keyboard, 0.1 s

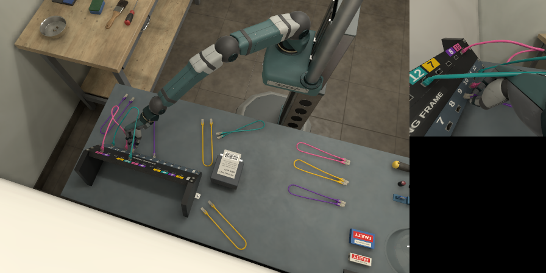R -383 1178 445, -12 74 -66, -95 10 28, 0, tips 13 37 125, 16 58 126, 6 45 63. Base. Camera 2090, -5 93 38, 100 5 0

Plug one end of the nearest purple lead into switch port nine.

> a1 i1 q1 l1 x1
